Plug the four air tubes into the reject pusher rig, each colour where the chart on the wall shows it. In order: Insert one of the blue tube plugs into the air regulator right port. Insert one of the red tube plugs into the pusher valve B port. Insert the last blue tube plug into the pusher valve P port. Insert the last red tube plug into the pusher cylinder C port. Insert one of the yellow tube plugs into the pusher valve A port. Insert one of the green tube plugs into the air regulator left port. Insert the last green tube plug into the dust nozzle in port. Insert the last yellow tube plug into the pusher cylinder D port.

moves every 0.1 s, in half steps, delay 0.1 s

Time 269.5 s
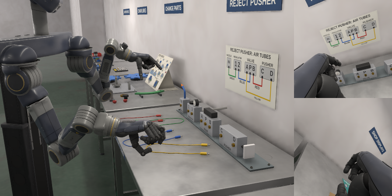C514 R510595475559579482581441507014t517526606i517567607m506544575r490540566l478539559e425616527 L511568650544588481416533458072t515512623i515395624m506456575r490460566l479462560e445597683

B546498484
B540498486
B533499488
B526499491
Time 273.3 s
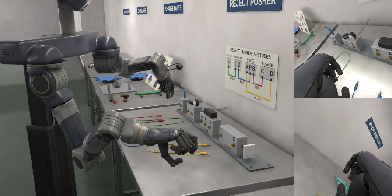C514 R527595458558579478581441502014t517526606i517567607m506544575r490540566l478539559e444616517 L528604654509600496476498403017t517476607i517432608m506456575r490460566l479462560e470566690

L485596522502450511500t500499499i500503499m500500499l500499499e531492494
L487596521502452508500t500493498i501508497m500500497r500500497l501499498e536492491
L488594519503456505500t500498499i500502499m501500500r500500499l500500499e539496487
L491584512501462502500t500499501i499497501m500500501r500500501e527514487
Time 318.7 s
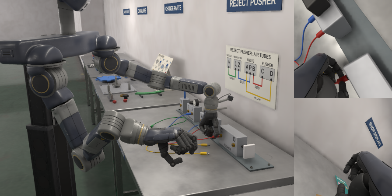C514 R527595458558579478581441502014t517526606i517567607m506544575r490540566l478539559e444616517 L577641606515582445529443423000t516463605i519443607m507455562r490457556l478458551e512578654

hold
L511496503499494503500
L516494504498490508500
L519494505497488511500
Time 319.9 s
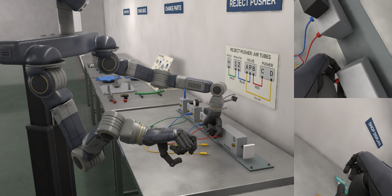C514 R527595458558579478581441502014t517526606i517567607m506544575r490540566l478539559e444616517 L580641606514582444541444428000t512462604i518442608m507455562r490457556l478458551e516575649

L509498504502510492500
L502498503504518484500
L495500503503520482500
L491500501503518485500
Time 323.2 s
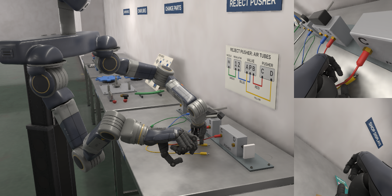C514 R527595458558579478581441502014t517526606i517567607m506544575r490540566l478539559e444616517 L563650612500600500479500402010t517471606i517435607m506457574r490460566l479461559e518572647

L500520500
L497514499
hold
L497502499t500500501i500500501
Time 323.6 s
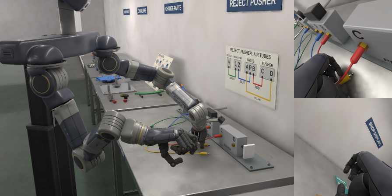C514 R527595458558579478581441502014t517526606i517567607m506544575r490540566l478539559e444616517 L563653613500600500480500402010t517471606i518435607m506457574r490460566l479461559e518574646

hold
hold
L497492499
L497480499
L498472501
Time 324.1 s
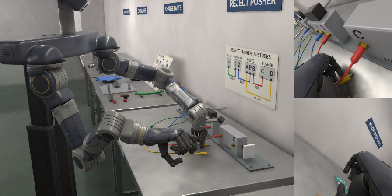C514 R527595458558579478581441502014t517526606i517567607m506544575r490540566l478539559e444616517 L563653612500600500480500402010t517471607i518435608m506457574r490460566l479461559e518573646

L498470501
L498474501
L498482501
hold
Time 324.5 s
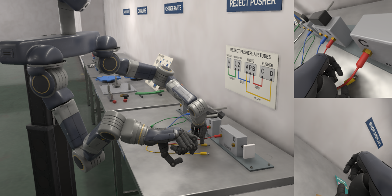C514 R527595458558579478581441502014t517526606i517567607m506544575r490540566l478539559e444616517 L563647613500600500480500402010t517471607i518435608m506457574r490460566l479461559e518571648

L497496499
hold
hold
L497480495500500496500
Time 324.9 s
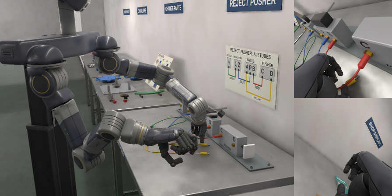C514 R527595458558579478581441502014t517526606i517567607m506544575r490540566l478539559e444616517 L563646612500600500480500402010t517471607i518435608m506457574r490460566l479461559e518571648

L496462484500500488500e505482501
L488454463497500474500e506482499
L480458438493500465500e508494486
L476480414497502479500e518508451
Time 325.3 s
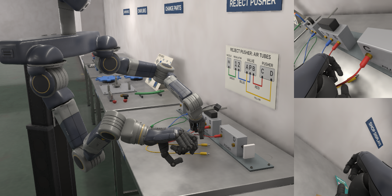C514 R528595458558579478581441502014t517526606i517567607m506544575r490540566l478539559e444616517 L562638606514599498480501402010t517471607i518435608m506457574r490460566l479461559e519568649

L476504406500502500500e523518420
L483526427504500519500e517520421
L490538458505500529500e510516437
L494538481503502526500
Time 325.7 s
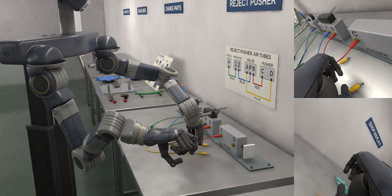C514 R527595458557579478581441502014t517526606i517567607m506544575r490540566l478539559e444616517 L558641589511599499479501402010t517471607i518435608m506457574r490460566l479461559e523571635

L496530493503502517500
L497516499
hold
hold
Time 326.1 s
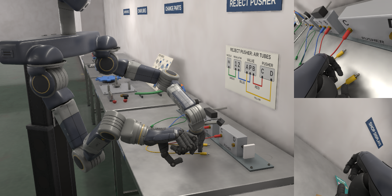C514 R527595458558579478581441502014t517526606i517567607m506544575r490540566l478539559e444616517 L557646587500600501478501402010t517471607i518435608m506457574r490460566l479461559e523573628

hold
L504510502498498501500
L509520504
L506524503500496500500
L504526502
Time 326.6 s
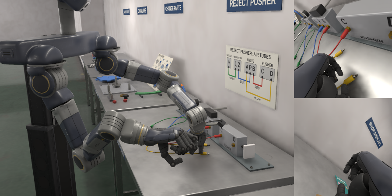C514 R527595458558579478581441502014t517526606i517567607m506544575r490540566l478539559e444616517 L558650588500600500479500402010t517471607i518435608m506457574r490460566l479461559e522575627

L501520502
L498514501
L498506501
hold
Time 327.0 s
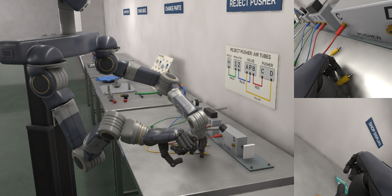C514 R527595458558579478581441502014t517526606i517567607m506544575r490540566l478539559e444616517 L559653588500600500480500402010t517471607i518435607m506457574r490460566l479461559e522577626

L498504501498500501500
hold
Lt500496500i500504501
Lt500495500
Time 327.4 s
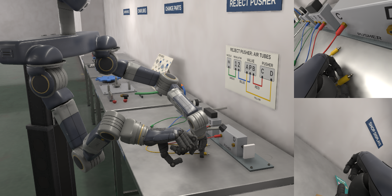C514 R527595458558579478581441502014t517526606i517567607m506544575r490540566l478539559e444616517 L559653588500600500481500402010t517471606i518435607m506457574r490460566l479461559e522577627

Li500504501
Li500504501
Li500504501
Lt500499500i500504501
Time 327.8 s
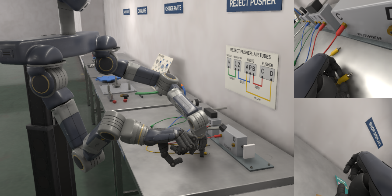C514 R527595458558579478581441502014t517526606i517567607m506544575r490540566l478539559e444616517 L559653588500600500481500402004t517466606i518439607m506457574r490460566l479461559e522577627

Lt500501500i500500501
Lt502492495i502508495m500500498r500499499l500500499
Lt503482489i504517489m500500497r500500497l500500497
Lt504476483i505522484m500500497
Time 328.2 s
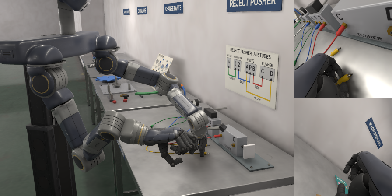C514 R527595458558579478581441502014t517526606i517567607m506544575r490540566l478539559e444616517 L559653588500600500481500402002t517466606i519441607m506457574r490460566l479461559e522577627

Lt503478486i504520487m500500497r500500497
Lt503478486i505521486m500500497r500500497l501499498
Lt503478487m500500497l501499498
Li505522486m500500497r500500497l500499498
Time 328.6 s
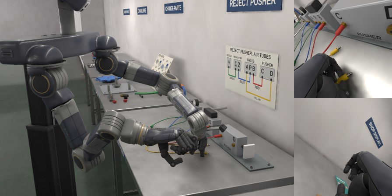C514 R527595458558579478581441502014t517526606i517567607m506544575r490540566l478539559e444616517 L559654588500600500481500402000t518463604i519442606m506457570r490460562l479460556e522577627

Lm500500497l500500498
L497500499m500500497r500499497l500500498
L495486503
L493472511499500498500i505522484m500499498l500499498
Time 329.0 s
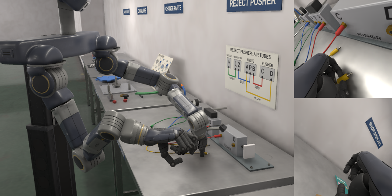C514 R527595458558579478581441502014t517526606i517567607m506544575r490540566l478539559e444616517 L559653588500600500480500402000t518463604i519442606m506457566r490460559l479460553e522577627

L490458531494496494500m500499498r499499498e500480548
L483454551489492493500e492476578
L475456572484490488500
L470460589481488488500m500499499r500498499
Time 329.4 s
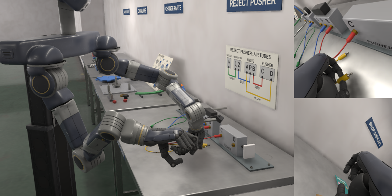C514 R527595458558579478581441502014t517526606i517567607m506544575r490540566l478539559e444616517 L557646594503600495483496401000t518463605i519442607m506456563r490459556l478459551e521573638

L471466598480488489500e438490621
L470472600479488487500e423488618
L470478600479488487500e407490611
L471484602480488489500e395490599
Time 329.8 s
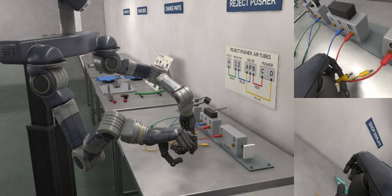C514 R527595458558579478581441502014t517526606i517567607m506544575r490540566l478539559e444616517 L551638615515597480491482402000t518463605i519442607m506455563r490457556l478459551e507571665

L475490604480486489500e383492586
L475494604478486490500e373490573
L479500604477488488500e370496554
L483506600477488488500e376500537
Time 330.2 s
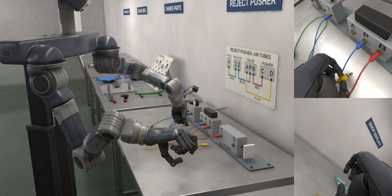C514 R527595458558579478581441502014t517526606i517567607m506544575r490540566l478539559e444616517 L546635637525591466498466406000t518463605i519442607m506455562r490457556l478459551e481569685

L492514583478488490500e402508517
L501520566479490491500e431514505
L508524542484492493500e462516499
L510520522491494496500
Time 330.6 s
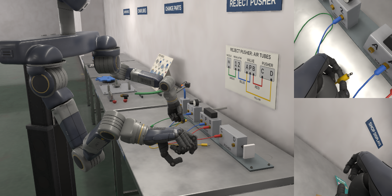C514 R527595458558579478581441502014t517526606i517567607m506544575r490540566l478539559e444616517 L545638656536581453502449414000t518463605i519442607m506455562r490457556l478459551e459570690

L507512508495498499500
hold
hold
hold
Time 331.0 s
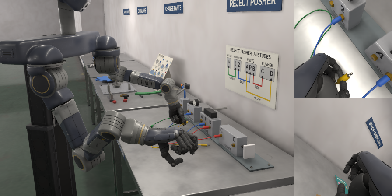C514 R528595458557579478581441502014t517526606i517567607m506544575r490540566l478539559e444616517 L547641659538578450503445417000t518463605i519442607m506455562r490457556l478459551e457572690

hold
L511496503498498508500
L526496506495498519500
L534496506494500526500t503479487i505523482
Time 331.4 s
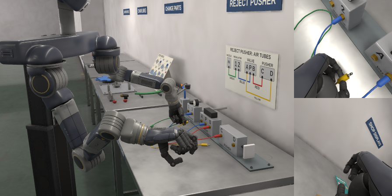C514 R527595458558579478581441502014t517526606i517567607m506544575r490540566l478539559e444616517 L549641659535579450507444417000t518463605i519442607m506455562r490457556l478459551e463571690

L534496506494500529500
L534496506493500527500
L532496507495498524500
L524496505496498514500
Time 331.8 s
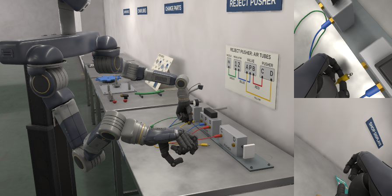C514 R528595458557579478581441502014t517526606i517567607m506544575r490540566l478539559e444616517 L556641660520582446517443420000t517463605i519442607m506455562r490457556l478459551e476569687

L518496503
L514498504
L509498504e514492497
L505500501
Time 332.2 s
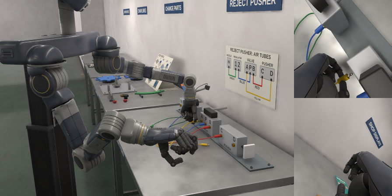C514 R528595458558579478581441502014t517526606i517567607m506544575r490540566l478539559e444616517 L560641661515582445522443421000t517463605i519442607m506455562r490457556l478459551e483568685

L500502500
L499502498
L499502498
L500498500
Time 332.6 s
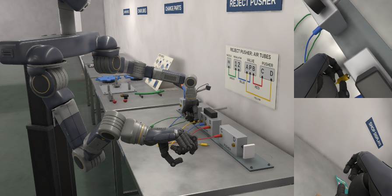C514 R528595458558579478581441502014t517526606i517567607m506544575r490540566l478539559e444616517 L562641662515582445522443421000t517463605i519442607m506455562r490457556l478459551e484567684

L503494501501498502500
L507494500500496504500
L509494499499494505500
hold
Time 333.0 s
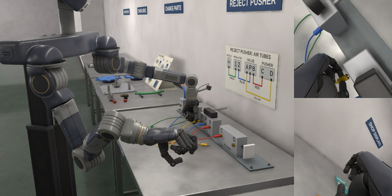C514 R527595458558579478581441502014t517526606i517567607m506544575r490540566l478539559e444616517 L562641662515582445524443421000t517463605i519442607m506455562r490457556l478459551e486567684

hold
hold
L511498503499496503500
L518498503498490508500
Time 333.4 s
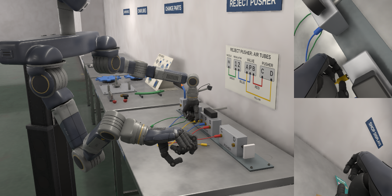C514 R527595458558579478581441502014t517526606i517567607m506544575r490540566l478539559e444616517 L562641662514582445526443422000t516463604i519442607m506455562r490457556l478459551e487567683

L522496501497486511500t506480488
L522494501497486511500
L525494504498488508500
L528494505497490506500t507479486i505522484
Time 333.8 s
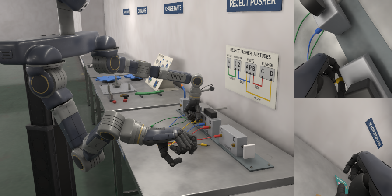C514 R527595458558579478581441502014t517526606i517567607m506544575r490540566l478539559e444616517 L564641662512582444539444426000t514462604i519442607m506455562r490457556l478459551e493567680

L526496506499500498500
L524498505503510489500
hold
hold
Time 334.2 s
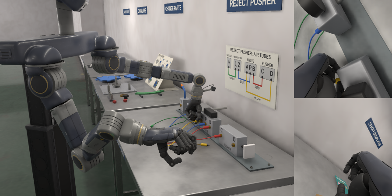C514 R527595458558579478581441502014t517526606i517567607m506544575r490540566l478539559e444616517 L565641663512582444540444427000t511461603i518442607m506455562r490457556l478459551e494567679

hold
L512498500502508492500t508485491i504518488
L504498500502514487500t503495498i502507497
L499498498502516487500t500501500i500500501
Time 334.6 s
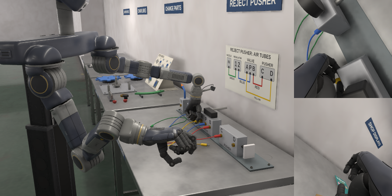C514 R527595458558579478581441502014t517526606i517567607m506544575r490540566l478539559e444616517 L565641663514582445535444425000t511461604i518442607m506455562r490457556l478459551e491568681

L491498496503516489500t499502500i499499500
L480498493502512492500t499502499i499498499e474496515
L473500493t500502500e477496513
L468498493t500501500
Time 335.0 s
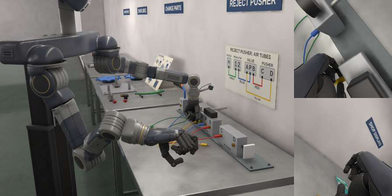C514 R528595458557579478581442502014t517526606i517567607m506544575r490540566l478539559e444616517 L564641662514582445524443422002t511464604i518439608m506455562r490457556l478459551e487567683

L471498494
L482498497t501500500m500501502r500501501l500501501
Lt504502501m500501505r500501502l500501504
Lt505502502m500500506r500502506l500501503
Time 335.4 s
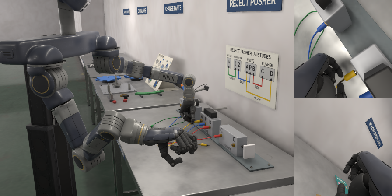C514 R527595458558579478581441502014t517526606i517567607m506544575r490540566l478539559e444616517 L558641661515582445523443421003t511465604i518439607m506455563r490457556l478459551e482568685

L499498498t505502502m500500506r500501504l501501506
Lt503497502i500504501m500501507r500501508l501501506
L498500497t502496501m500501506
L499502494i500505500
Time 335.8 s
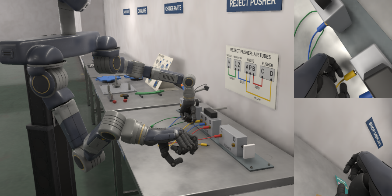C514 R528595458558579478581441502014t517526606i517567607m506544575r490540566l478539559e444616517 L558641661514582445524443421002t517466606i518440608m506457572r490459564l479461559e482568685

Lt501498500i501506500
Li501506500
Lt500498500i501505500
Lt500498500i501506499
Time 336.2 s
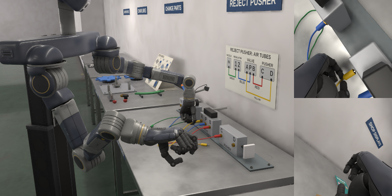C514 R528595458558579478581441502014t517526606i517567607m506544575r490540566l478539559e444616517 L558642660514582445524443421000t518463607i519446609m506457574r490459566l479461560e482568685

L501496502499496503500t500496500i501506498
L505494504499494503500t500498499i500502498
L509494504499490505500t501494496i501507495m500500499r500500499l500500499
L515494505498486508500t501489493i502512492m500500497r500500497l500500497
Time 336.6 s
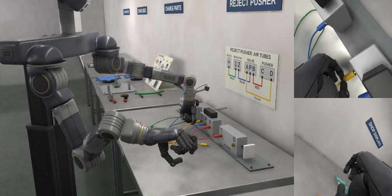C514 R527595458558579478581441502014t517526606i517567607m506544575r490540566l478539559e444616517 L559641661514582444526443422000t517463608i519447610m506457574r490459566l479461560e483568685

L519494505499484510500t503485491i504516489l501500497
L523494508499484510500i503515489m500500497r500500497
L528496509498484508500m500500497r500500497l501499497
L531496510497486506500m500500497
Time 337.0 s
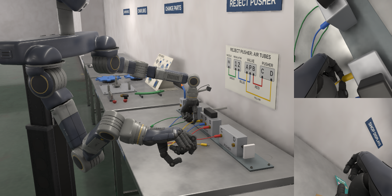C514 R527595458558579478581441502014t517526606i517567607m506544575r490540566l478539559e444616517 L560641661513582445540444427000t515461606i519447609m506456571r490459563l479461557e489568682

L528494509498490504500m500500497r500500497l500500498
Lm500500497r500500497l500500498
Lm500500497l500500498
Lm500500497r500499497l500499498
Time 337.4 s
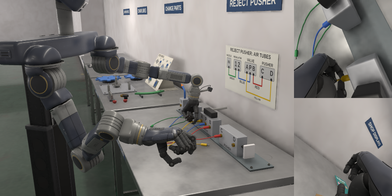C514 R527595458558579478581441502014t517526606i517567607m506544575r490540566l478539559e444616517 L561641661514582444548445431000t513459605i519446609m506456568r490460560l479460554e492568680

L518494508502504496500m500500497l500499498
L511496507503512489500
L501496506503522482500m500499498r499499499l500499499e472494519
L495498503505526481500l500499499
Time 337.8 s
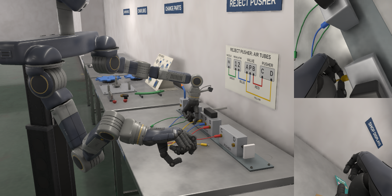C514 R527595458558579478581441502014t517526606i517567607m506544575r490540566l478539559e444616517 L561641661514582445543444429000t513459605i519447609m507456564r490459557l478459552e490568681

L488498500506526483500m500499499r499499499
L488496500503518489500r500499499
hold
hold
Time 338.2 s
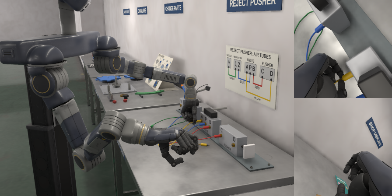C514 R528595458557579478581441502014t517526606i517567607m506544575r490540566l478539559e444616517 L560642661515582445524443422000t514459605i519448608m506455563r490458556l478458551e484568685

L495496499
hold
L495496499
hold
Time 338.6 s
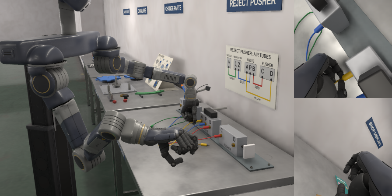C514 R528595458557579478581441502014t517526606i517567607m506544575r490540566l478539559e444616517 L560642661514582444524443422000t514459605i519448608m506455563r490457556l478458551e484568685

hold
Lt505492496i502510493m500500502r500500501l501501501
Lt504502499i500499497m500501506r500503503l501502504
Lt503510503i498489500m500503509r500502506l500501505
Lt504512504i499487500m500501509l501502507
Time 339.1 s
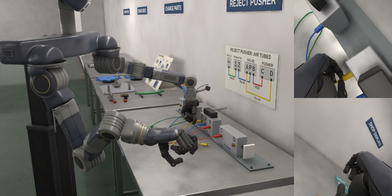C514 R528595458557579478581441502014t517526606i517567607m506544575r490540566l478539559e444616517 L560642661514582444524443422000t515461604i519447607m507456566r490459558l479460553e484568685

Lt501511504i498488501r500500503l500501505
Lt500504500i499495500m500500502r500500502l501501503
Li500499500m500499501r500500502
Lr500500502
